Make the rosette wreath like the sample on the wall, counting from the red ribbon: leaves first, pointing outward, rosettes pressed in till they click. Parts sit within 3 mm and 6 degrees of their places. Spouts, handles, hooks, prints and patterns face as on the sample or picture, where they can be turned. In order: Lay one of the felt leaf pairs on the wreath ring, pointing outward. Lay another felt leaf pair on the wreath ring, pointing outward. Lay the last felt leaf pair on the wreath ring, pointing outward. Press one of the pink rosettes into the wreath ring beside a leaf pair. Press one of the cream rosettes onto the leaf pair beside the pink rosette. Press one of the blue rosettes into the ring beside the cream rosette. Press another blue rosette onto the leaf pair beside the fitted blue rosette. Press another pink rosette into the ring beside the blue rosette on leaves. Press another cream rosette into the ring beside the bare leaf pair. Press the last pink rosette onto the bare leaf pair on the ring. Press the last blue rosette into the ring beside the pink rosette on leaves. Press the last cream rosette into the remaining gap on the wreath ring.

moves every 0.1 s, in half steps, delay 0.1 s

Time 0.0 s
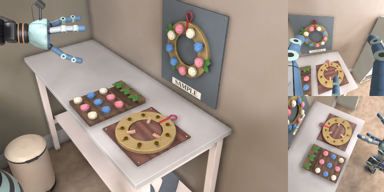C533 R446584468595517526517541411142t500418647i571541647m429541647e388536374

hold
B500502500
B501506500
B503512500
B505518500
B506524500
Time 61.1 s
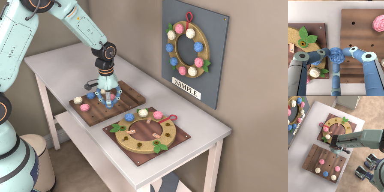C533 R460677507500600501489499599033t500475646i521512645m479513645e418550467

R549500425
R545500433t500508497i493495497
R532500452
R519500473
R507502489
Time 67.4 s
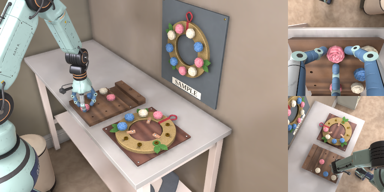C533 R427692526500600500490500599044t500470647i525514647m473515646e411555483

Rt500501500i499500500m504498500
Rt500499500m504498500
Rt500504499i495497498m503498499
R500490500t500508497i490494496m506497497
R499478498t500508497i490494496m506496497
R501458497m507496497
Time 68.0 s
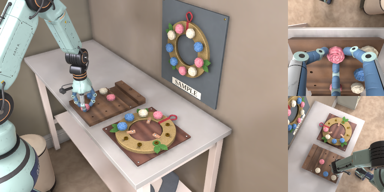C533 R427691526501600500489500599037t500473647i523513647m477513646e411555483

R502444496
R514444485t500506498
R527458471i492493497
R547476453
R561492437
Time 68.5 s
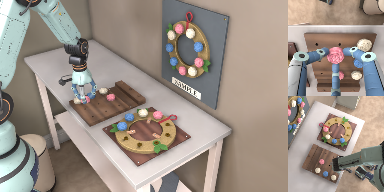C533 R430678522501600501490499599035t500474646i522513647m477513646e407548473

R568500429
R570500425t500508497i490494496m508496497
R567500424i490494496
R571500422t500509497i489493495m509496496
R570500425
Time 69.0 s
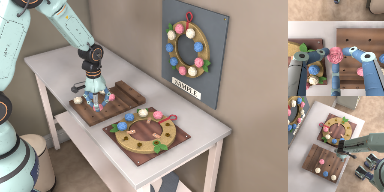C533 R448677503500600501489499599034t500475646i521512646m478512646e412546463

R572500424t500508498m509496497
R570502425
R568500426
R566500430
R560500436
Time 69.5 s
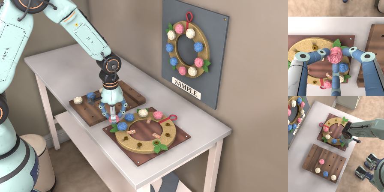C533 R468678482500600501489499599032t500476646i521512646m478512645e419547456

R543500455
R525500474
R512500489
hold
hold
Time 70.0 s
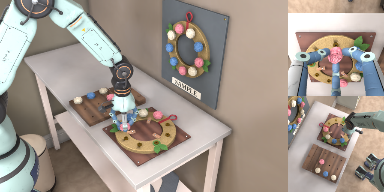C533 R478678471500600500489500599032t500476646i521511646m479512645e424549452

hold
R498512501
R498526501
R498532501
R501532502
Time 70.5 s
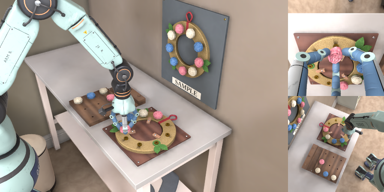C533 R478681471501600500489500599031t500477646i520511646m479512645e425551453

R500526500
R500520500
R500516500
R500514500
hold
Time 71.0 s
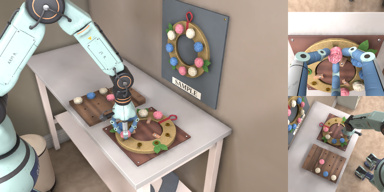C533 R478688471501600500489500599031t500477646i520511646m479512645e430554454

hold
R500500500
Ri490495496m508495497
R500502500t500510496i486493494m512493495
R500510500t500519490i475486485m523487487
R500518500t500521489i473484483m525486485
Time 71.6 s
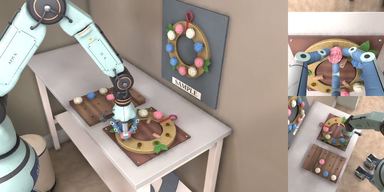C533 R478688471501600500489500599030t500477646i520512646m479512645e431555455

R500522500t500521489m525486485
R500522500
R500524500t500524487i469482479m529483481
R500524500t500527485i466480475m533481477
R500516500t500530483i463478472m536479474
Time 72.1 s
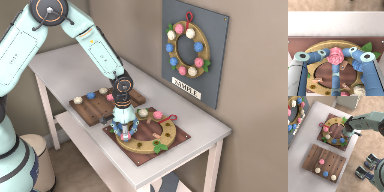C533 R478691471501600500489500599031t500477645i520512645m479512645e432556455

R500506500
R500500500
R500496500i463478471
R500494500
Rt500528485i465479475m534480477
Rt500531482i463478470m537479472
hold
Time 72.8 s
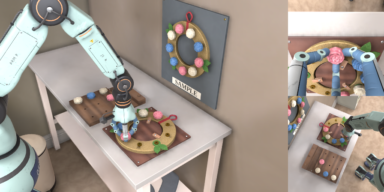C533 R478690471501600500489500599033t500476646i521513646m478513646e431556455

Rt500524487i469482479m530483481
R501498502t500509497i488493495m511493496
R501500502t500499500i501500500m499500500
R500492500t500498500i502501500m498501500
R500482500t500497500i503502500m496502500
R498470501t500489500i511506500m490506500
R494464506m492505500
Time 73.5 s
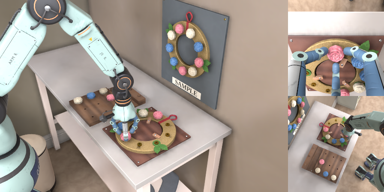C533 R478687471501600500489500599042t500471646i524515647m474515646e430554455

R481472520t500493500i507504500m495503500
R466486538t500499500
R449494559
R436498574
R428500580
